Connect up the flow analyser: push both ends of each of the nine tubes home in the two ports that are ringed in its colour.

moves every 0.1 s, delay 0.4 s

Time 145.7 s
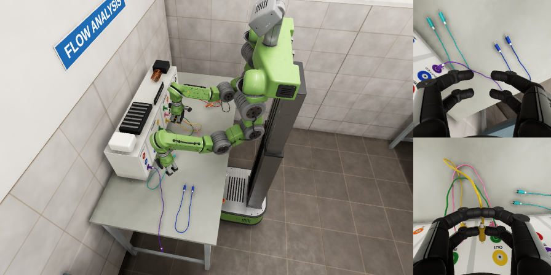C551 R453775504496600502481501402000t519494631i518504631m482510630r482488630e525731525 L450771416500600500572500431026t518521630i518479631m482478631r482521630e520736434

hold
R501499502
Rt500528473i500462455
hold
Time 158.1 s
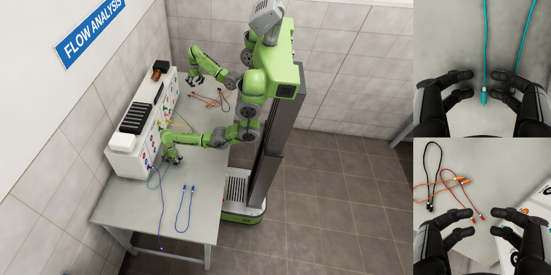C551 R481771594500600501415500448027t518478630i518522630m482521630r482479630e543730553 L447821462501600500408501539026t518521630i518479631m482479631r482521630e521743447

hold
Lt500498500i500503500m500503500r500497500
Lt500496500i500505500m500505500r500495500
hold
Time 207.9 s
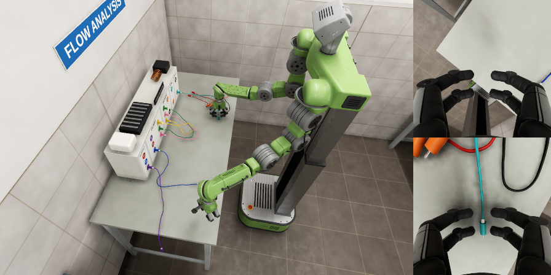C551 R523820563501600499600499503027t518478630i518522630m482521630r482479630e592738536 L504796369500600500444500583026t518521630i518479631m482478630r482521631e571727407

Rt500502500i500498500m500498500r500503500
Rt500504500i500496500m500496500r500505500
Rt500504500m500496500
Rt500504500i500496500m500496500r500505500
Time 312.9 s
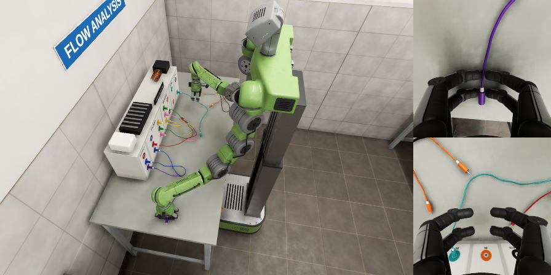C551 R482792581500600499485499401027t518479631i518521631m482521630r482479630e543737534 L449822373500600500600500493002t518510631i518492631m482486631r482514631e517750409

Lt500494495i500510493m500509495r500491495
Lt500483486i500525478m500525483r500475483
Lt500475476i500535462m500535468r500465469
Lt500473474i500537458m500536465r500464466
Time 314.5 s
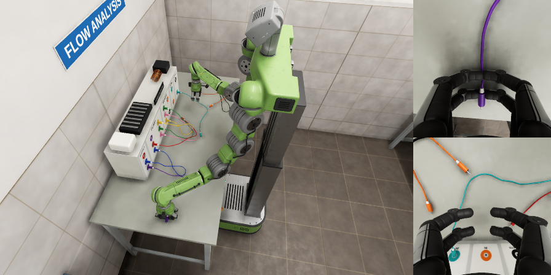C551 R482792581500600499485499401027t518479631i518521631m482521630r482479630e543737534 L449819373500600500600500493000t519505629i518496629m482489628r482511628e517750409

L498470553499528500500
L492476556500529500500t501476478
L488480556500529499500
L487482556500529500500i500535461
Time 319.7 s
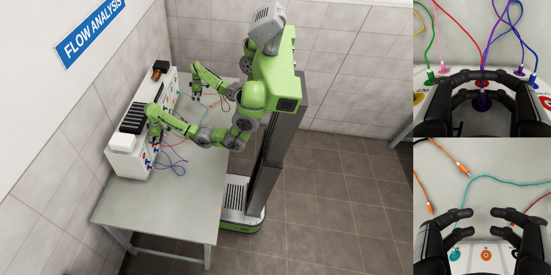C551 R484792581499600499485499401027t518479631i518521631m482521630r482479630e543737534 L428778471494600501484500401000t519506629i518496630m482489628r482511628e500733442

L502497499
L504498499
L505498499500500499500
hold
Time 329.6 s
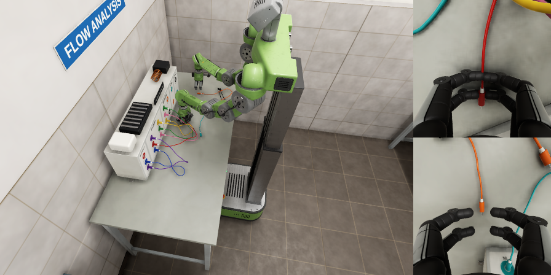C551 R485803626500600500491500400027t518479631i518521631m482521630r482479630e541738572 L461822550501600500429501430000t517506628i518497628m482489628r482511628e510735494

L502488499t500477478
L504475500500499501500i500535463
L507460501500498501500
L511448499500496500500
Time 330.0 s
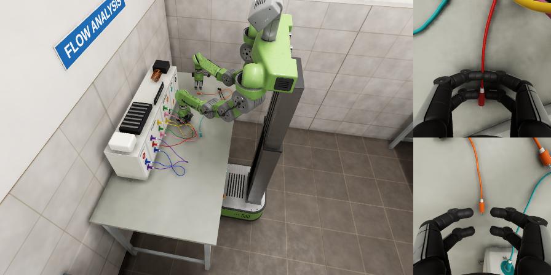C551 R485803626500600500491500400027t518479631i518521631m482521630r482479630e541738572 L461822550501600500429501430000t519505629i518496629m482489628r482511628e510735494

L515442496500494500500e511494492
L522441492500493500500t498476479
L528444487500493500500
L529450478500493499500
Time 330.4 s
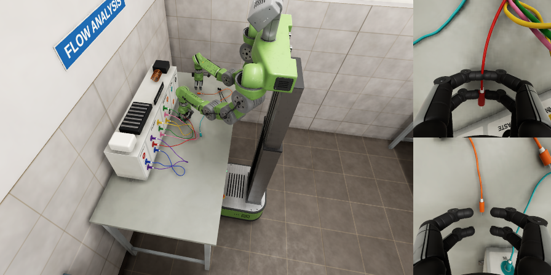C551 R485803626500600500491500400027t518479631i518521631m482521630r482479630e541738572 L463810550499600501430500428000t520506628i518497629m482489628r482511628e514736491

L526456466500492499500t502475478
L517464454499492500500
L506474444499492500500i500534462
L496483440499493499500t499476479
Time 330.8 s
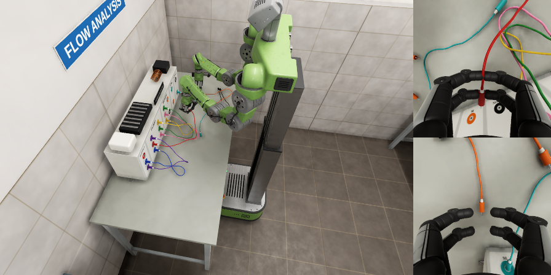C551 R485803626500600500491500400027t518479631i518521631m482521630r482479630e541738572 L472786546498600502437500422000t517506629i518497629m482489628r482511628e522735484

L490489438499493499500
L485493439499492500500t497476479
L480495441500492501500
L473496444500493502500
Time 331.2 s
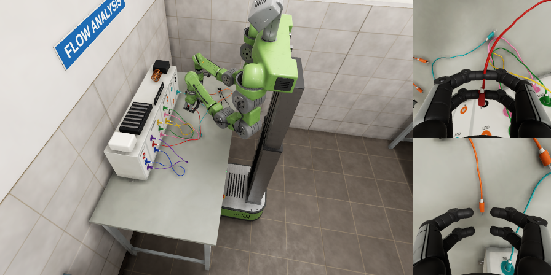C551 R486803626500600500491500400027t518479631i518521631m482521630r482479630e541738572 L478773527498600502446501416000t521506629i518497629m482489628r482511628e530734470

L464498450500493502500t502476478e491495491
L458499453499492502500t503476479
L457500452499492501500
L464501447499492501500t500476477
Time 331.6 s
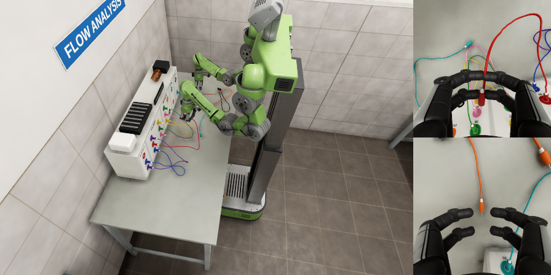C551 R485803626500600500491500400027t518479631i518521631m482521630r482479630e541738572 L470770503497600503456502410000t516505629i518497629m482489628r482511628e533734460

L475501442499492501500i500535460
L487502438499493500500t498476477
L495503436499493499500
L496506437499492499500
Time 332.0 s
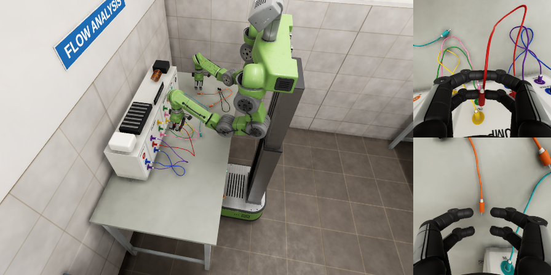C551 R485803626500600500491500400027t518479631i518521631m482521630r482479630e541738572 L454770484495600503466501406000t520505630i518496630m482489628r482511628e525732458

L491509439499492500500t501476477
L482513445499494501500
L472516456499495501500
L470515472
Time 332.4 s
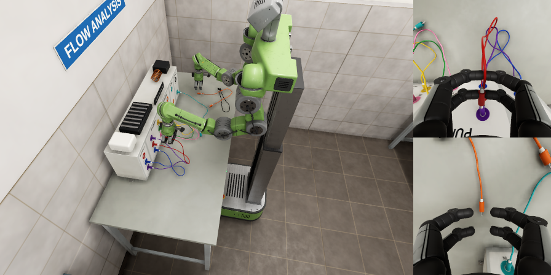C551 R485803626500600500491500400027t518479631i518521631m482521630r482479630e541738572 L448771459496600502476501403000t517506630i518497630m482489628r482511628e524732452

L475510487t500476476m500536467
L485506496i500536459r500464467
hold
hold
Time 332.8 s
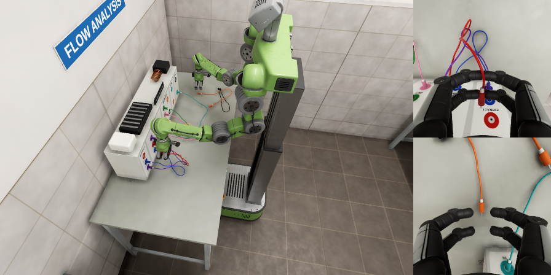C551 R486803626500600500491500400027t518479631i518521631m482521630r482479630e541738572 L440776438496600502484501401000t518505630i518496630m482489628r482511628e515733446

hold
hold
L500500500
hold
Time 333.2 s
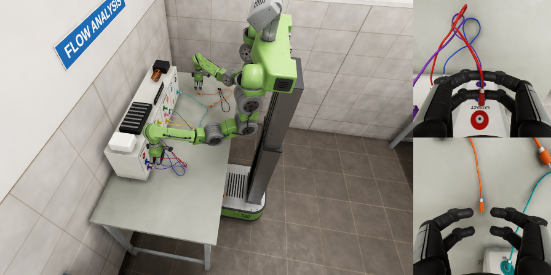C551 R485803626500600500491500400027t518479631i518521631m482521630r482479630e541738572 L434779436495600501484500401000t518505630i518496630m482489628r482511628e512733446

hold
hold
hold
L495499501500498502500
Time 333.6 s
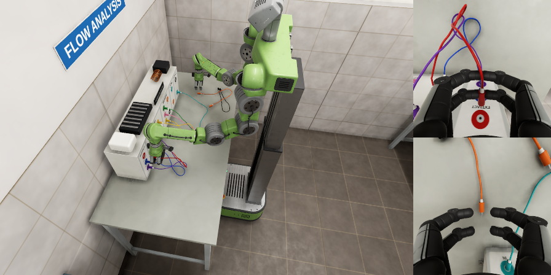C551 R485803626500600500491500400027t518479631i518521631m482521630r482479630e541738572 L434779437495600501484500401000t518504630i518496630m482489628r482511628e512733446

L487499503501497503500
L484499504
L486500503
L490499502
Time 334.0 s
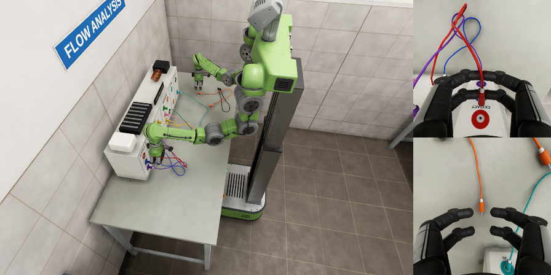C551 R485803626500600500491500400027t518479631i518521631m482521630r482479630e541738572 L434779437495600501484500401000t518504630i518496630m482489628r482511628e512733446

L495499501
L497498500
L496498500
L494497500
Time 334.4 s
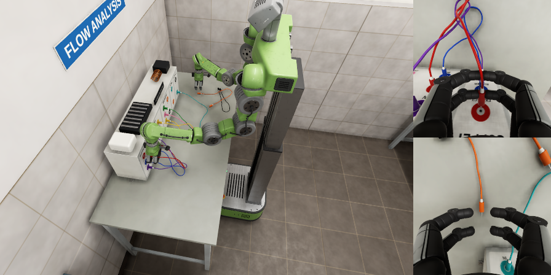C551 R485803626500600500491500400027t518479631i518521631m482521630r482479630e541738572 L428779438493600502487501401000t518504630i518496630m482489628r482511628e507732446

L492496501
Lm500537467
hold
L496498500t500476476m500537466
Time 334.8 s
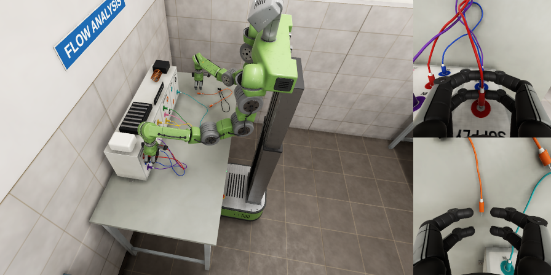C551 R486803626500600500491500400027t518479631i518521631m482521630r482479630e541738572 L426779438493600502487501401000t518504630i518496630m482489628r482511628e505732446

hold
hold
hold
L491497501
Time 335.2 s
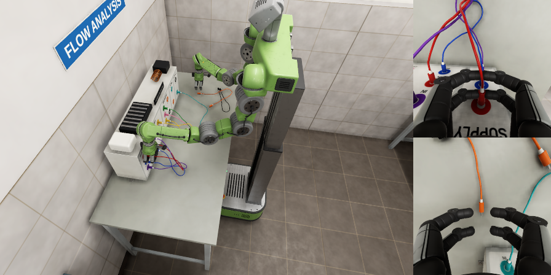C551 R486803626500600500491500400027t518479631i518521631m482521630r482479630e541738572 L425778439493600502487501401000t518504630i518496630m482489629r482511628e504731446

L486496502
L484495502
L485497501r500463466
L487497501
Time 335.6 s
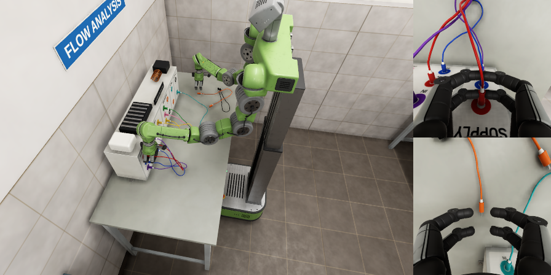C551 R486803626500600500491500400027t518479631i518521631m482521630r482479630e541738572 L425778439493600502487501401000t517505630i518496630m482489628r482511628e504731446

L487497501
hold
hold
L494498500e500494500
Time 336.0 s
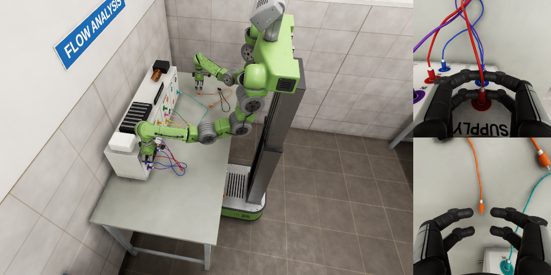C551 R486803625499600500491500400027t518479631i518521631m482521630r482479630e541738572 L423778439493600502487501401000t517505630i518496630m482489629r482511629e501730446

L500498499
L503499499
L505500499
L506500499
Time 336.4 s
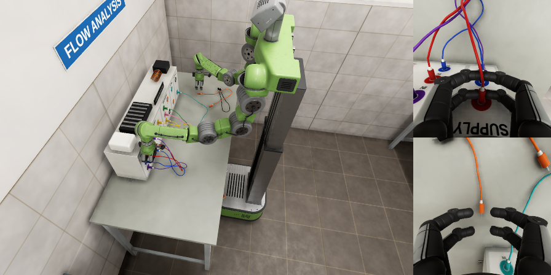C551 R487803625499600500491500400027t518479631i518521631m482521630r482479630e541738572 L423778439492600502487501401000t517505630i518496630m482489629r482511629e502730446

hold
hold
R505503499 L504500499i500536460
R508509499500501500500 L503499499t501483484i500527473m500529477r500471477
